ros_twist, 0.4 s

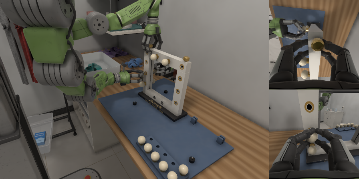R 568 133 957, 99 -8 -8, -8 -100 0, 0, tips 21 -3 144, 18 10 147, -18 9 146, -18 -17 149. L 625 119 1108, 4 0 -100, 100 5 4, 26, tips 19 23 144, 18 -19 143, -18 -19 143, -18 23 144. Base. Camera 40 -646 1391, 46 74 -50, 86 -52 2

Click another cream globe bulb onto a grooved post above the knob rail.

right_twist: {linear: {x: 0.007, y: 0.000, z: 0.000}, angular: {x: 0.00, y: 0.00, z: 0.00}}
right_gripper: {position: 0.003}
right_thumb: {thumb_x: 0.000, thumb_y: 0.000, thumb_z: 0.000}
right_index: {index_x: 0.000, index_y: 0.000, index_z: 0.000}
right_middle: {middle_x: 0.000, middle_y: 0.000, middle_z: 0.000}
right_ring: {ring_x: 0.000, ring_y: 0.000, ring_z: 0.000}
left_twist: {linear: {x: 0.000, y: 0.000, z: 0.000}, angular: {x: 0.00, y: 0.00, z: 0.00}}
left_gripper: {position: 0.012}
left_thumb: {thumb_x: 0.000, thumb_y: 0.000, thumb_z: 0.000}
left_index: {index_x: 0.000, index_y: 0.000, index_z: 0.000}
left_middle: {middle_x: 0.000, middle_y: 0.000, middle_z: 0.000}
left_ring: {ring_x: 0.000, ring_y: 0.000, ring_z: 0.000}
cmd_vel: {linear: {x: 0.000, y: 0.000}, angular: {z: 0.000}}
